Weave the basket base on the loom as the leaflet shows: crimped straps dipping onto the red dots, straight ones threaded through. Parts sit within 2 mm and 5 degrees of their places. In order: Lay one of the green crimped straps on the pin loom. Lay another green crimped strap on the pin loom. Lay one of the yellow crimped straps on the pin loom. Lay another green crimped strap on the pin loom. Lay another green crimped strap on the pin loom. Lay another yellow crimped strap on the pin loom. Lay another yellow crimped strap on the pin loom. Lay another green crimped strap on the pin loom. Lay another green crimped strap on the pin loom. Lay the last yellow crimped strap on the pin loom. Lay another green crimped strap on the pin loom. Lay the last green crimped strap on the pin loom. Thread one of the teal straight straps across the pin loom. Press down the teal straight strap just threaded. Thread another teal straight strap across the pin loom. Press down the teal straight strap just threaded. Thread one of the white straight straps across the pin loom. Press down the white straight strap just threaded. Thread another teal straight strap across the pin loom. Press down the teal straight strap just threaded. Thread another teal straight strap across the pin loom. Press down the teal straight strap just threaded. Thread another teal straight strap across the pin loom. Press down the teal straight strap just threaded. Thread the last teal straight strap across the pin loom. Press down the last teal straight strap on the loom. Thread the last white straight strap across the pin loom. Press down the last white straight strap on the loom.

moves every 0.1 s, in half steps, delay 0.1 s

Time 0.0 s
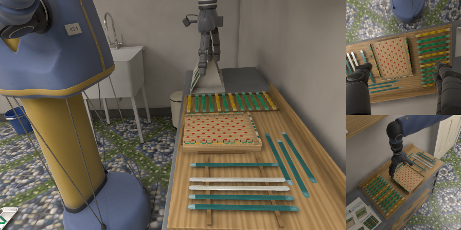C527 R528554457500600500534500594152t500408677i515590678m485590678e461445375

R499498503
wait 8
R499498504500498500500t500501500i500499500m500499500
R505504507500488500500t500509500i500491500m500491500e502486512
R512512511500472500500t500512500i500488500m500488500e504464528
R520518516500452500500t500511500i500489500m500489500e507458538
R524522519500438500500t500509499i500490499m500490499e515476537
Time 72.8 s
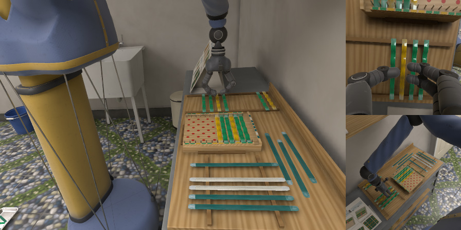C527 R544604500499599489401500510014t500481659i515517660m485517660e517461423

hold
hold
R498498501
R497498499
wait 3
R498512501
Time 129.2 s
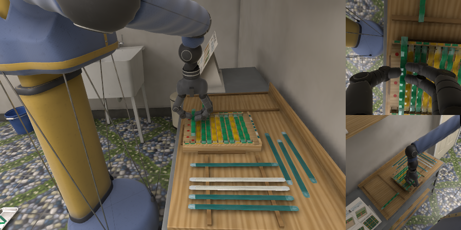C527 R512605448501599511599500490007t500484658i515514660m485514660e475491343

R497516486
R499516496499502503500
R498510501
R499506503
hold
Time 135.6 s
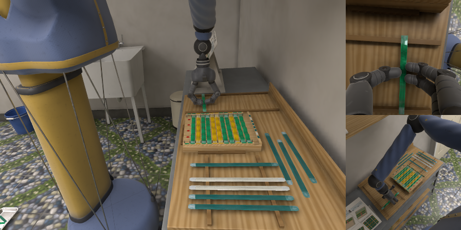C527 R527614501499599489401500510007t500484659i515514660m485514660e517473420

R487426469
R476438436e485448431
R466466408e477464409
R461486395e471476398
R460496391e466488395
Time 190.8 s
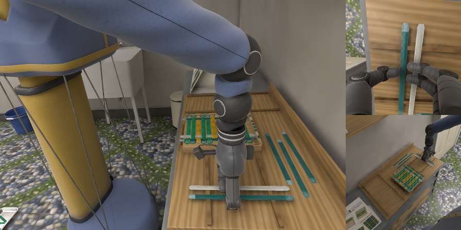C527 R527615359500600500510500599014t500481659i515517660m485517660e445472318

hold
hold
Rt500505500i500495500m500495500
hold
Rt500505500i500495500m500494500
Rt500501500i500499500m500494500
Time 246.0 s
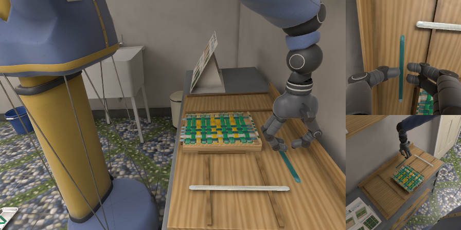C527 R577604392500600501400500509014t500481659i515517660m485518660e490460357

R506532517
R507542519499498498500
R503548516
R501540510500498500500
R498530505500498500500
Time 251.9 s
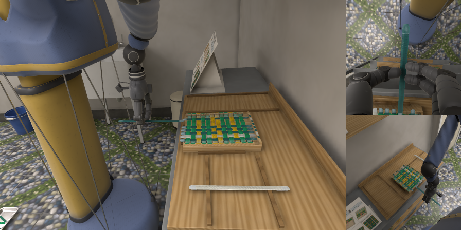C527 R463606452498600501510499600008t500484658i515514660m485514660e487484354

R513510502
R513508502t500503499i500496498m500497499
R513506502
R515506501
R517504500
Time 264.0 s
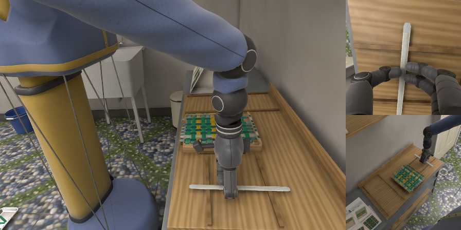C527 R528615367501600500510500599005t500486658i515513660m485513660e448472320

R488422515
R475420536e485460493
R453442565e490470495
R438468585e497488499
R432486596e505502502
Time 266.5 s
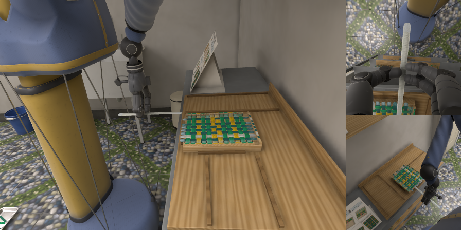C527 R462600458501600500510499599004t500486658i515513660m485512660e493480362

R499498504
R499498504498500501500
hold
hold
hold
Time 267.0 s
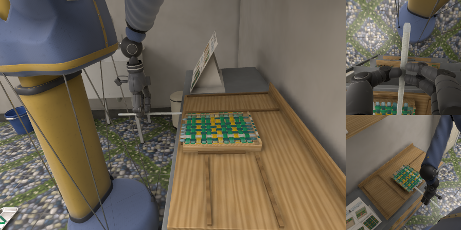C527 R462600458501600500510500599004t500486658i515513660m485512660e494480363

hold
R499510503499498498500
R499524503
R499536503499496496500t500503498
R499538503500496494500
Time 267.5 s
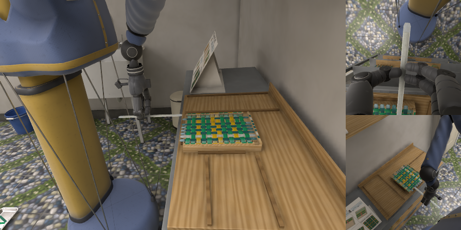C527 R462604458502600500509500600004t500486658i515513660m485512660e494482363

R496532501
R498522501499500496500
R505516502
R510512503499500496500
R511510502
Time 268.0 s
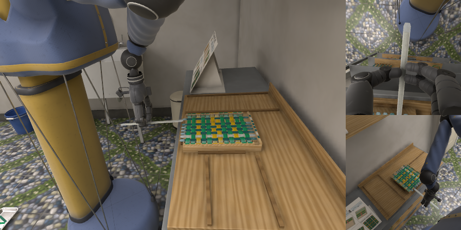C527 R463611458505600499508501600004t500486658i515513660m485512660e493490364

R511508500
R509506501
R509504501501500497500
R511500502
R513498502
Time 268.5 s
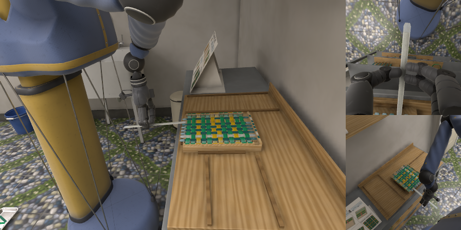C527 R466614457507600499508500600004t500486658i515513660m485512660e492492363

R515496501
R515496501e494488489
R517496500
R517496500
R517494500499500504500
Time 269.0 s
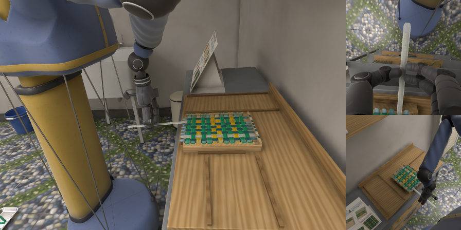C527 R470613457507600499508500600004t500486658i515513660m485512660e491490362

R518492502500500506500
R520490502500500506500
R523488500500500506500
R525488500500500506500
R528490501502500506500
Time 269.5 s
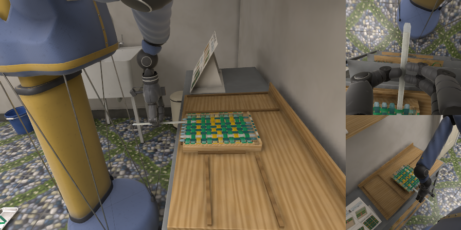C527 R476611456502600499508500600004t500486658i515513660m485512660e491486360

R532492500502500506500
R535494498
R540496499e495488493
R540498499e498484494
R536498500e497488492
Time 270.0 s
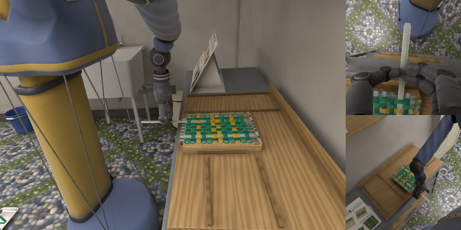C527 R485610456498600500508500600004t500486658i515513660m485512660e489483357

R530498500e495496491
R519498500
R511496500
hold
R501498502
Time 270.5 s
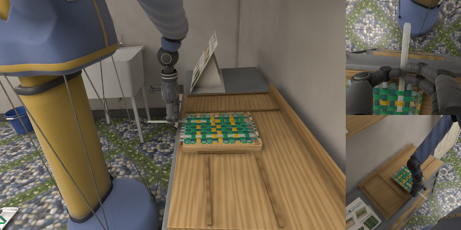C527 R491610455498600500508500600004t500486658i515513660m485512660e490481357

hold
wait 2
Rt500502499i500498500
Rt500501500i500499500m500499500
Rt500499500i500501500m500501500
Rt500498500i500502500m500502500
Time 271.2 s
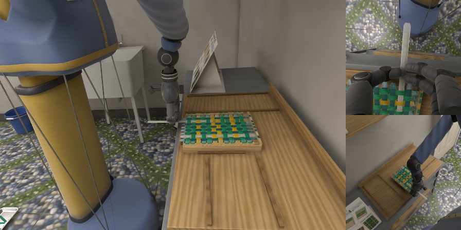C527 R491610455499600500508500600004t500486658i515513660m485512660e490481357

Rt500496500i500504500m500504500
Rt500495500i500505500m500505500
Rt500493500i500506500m500506500
Rt500493500m500505500
hold
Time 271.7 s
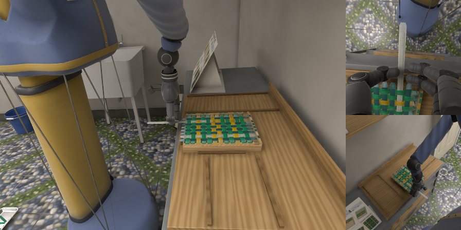C527 R491610455499600500508500600016t500479658i515519660m485518660e490481357

Rt500499500
R497498503t500501500
R484498503
R466498505
R441498508
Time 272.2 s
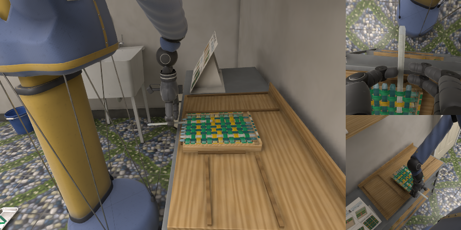C527 R489610455499600500508500600021t500477658i515520660m485520660e490482357

R421496510
R408496511e501514504
R404496510
R408498509
R414498509
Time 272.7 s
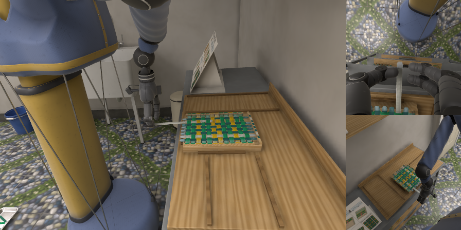C527 R468610457499600501508500600020t500477658i515520660m485520660e490486359

R437498509
R460498506
R480504492
R493512479
R500514475
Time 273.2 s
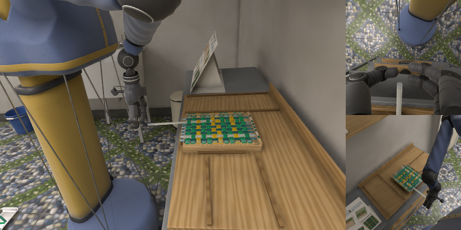C527 R456611457499600500508500600020t500477658i515520660m485520660e491491362

R502512480
R502506489
hold
R501498502
hold
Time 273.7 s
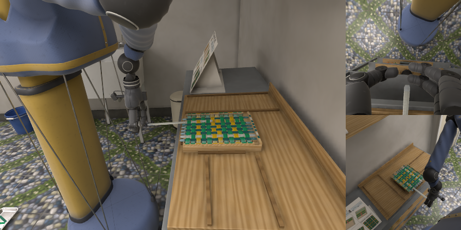C527 R456613453499600501507500600020t500477658i515520660m485520660e486493356

hold
R500498494e490488484
R504498486e482488479
R507498489
R509498497
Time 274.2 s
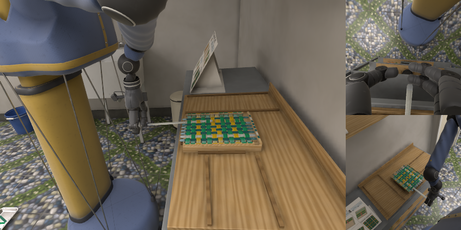C527 R457613450499600500508500600020t500477658i515520660m485520660e485491354

R513496502
R518494502
R524494502
R532494501
R542496500
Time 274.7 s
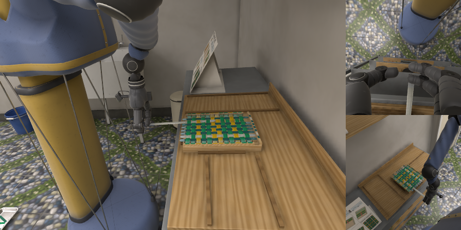C527 R462612450498600500507500600020t500477658i515520660m485520660e484489352

R549496500
R553498501
R553498501e498480494
R551498501e499482496
R551496501
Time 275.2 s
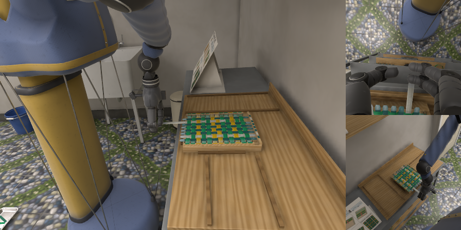C527 R476612449498600500507500600020t500477658i515520660m485520660e484485351

R551498501
R552498499
R551498499
R549498500
R539498501
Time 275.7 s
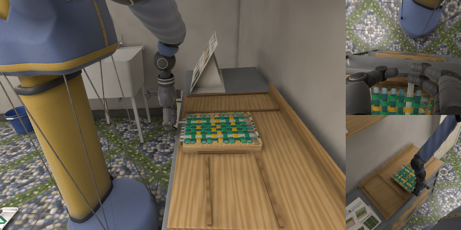C527 R490612449498600500508500600020t500477658i515520660m485520660e485483352

R524498502
R511498502
hold
R501498502
hold
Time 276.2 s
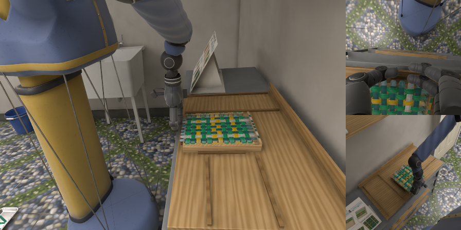C527 R494612449498600500507500600020t500477658i515520660m485520660e485482352

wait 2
Rm500501501
Rt500499500i500501500m500502501
R496490501t500491500i500510500m500511501
R488478502t500485503i500518506m500523506e498480494
R483454495t500483510i500519511m500528512
R485430482t500487511i500513510m500515510
R484424453t500493508i500507507m500504506
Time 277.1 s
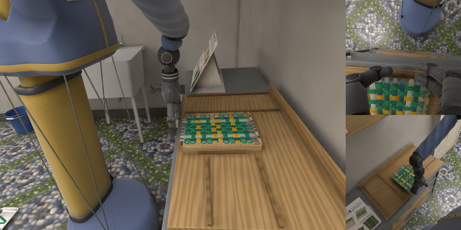C527 R492606448499600500507500600057t500462665i515538668m485544669e485478351

R476436426m500496501
R472452406t500499501i500501501e408456413
R471460398m500498500e398456413
R470464396
R472466400
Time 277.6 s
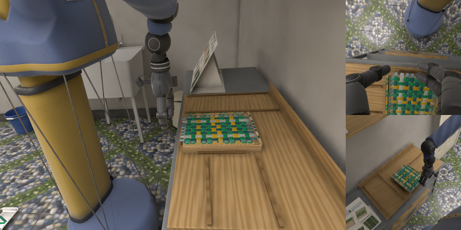C527 R486592425499600501508499600063t500457670i515542672m485543672e466465332

R471464398t500499500
R471464398e373474432
R473466404e379478445
R474470414e389484456
R480478437e415490468
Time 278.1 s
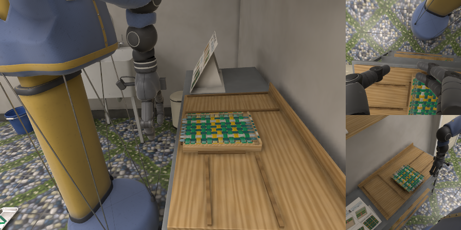C527 R478583398499600501508499600064t500456670i515542672m485542672e433458313

R487482458
R495490479
hold
hold
hold
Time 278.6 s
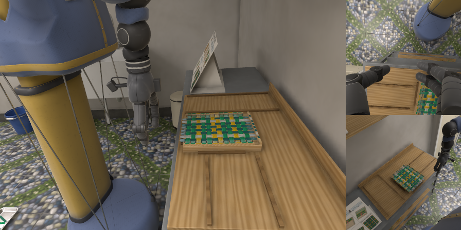C527 R476581390499600500508500600064t500456670i515542672m485542672e420456309

hold
hold
hold
hold
hold
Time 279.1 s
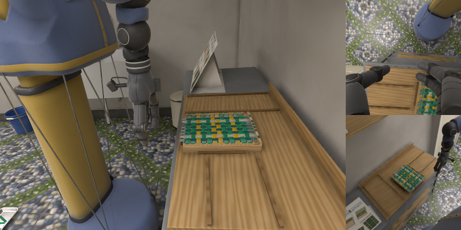C527 R476581390498600500508500600064t500456670i515542672m485542672e420456309

hold
hold
hold
hold
hold
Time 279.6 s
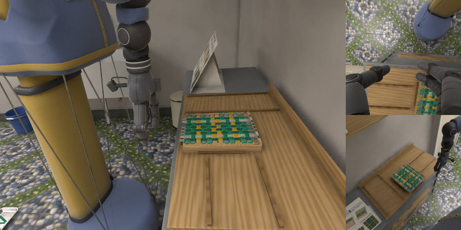C527 R476581390498600500508500600064t500456670i515542672m485542672e421456309

done
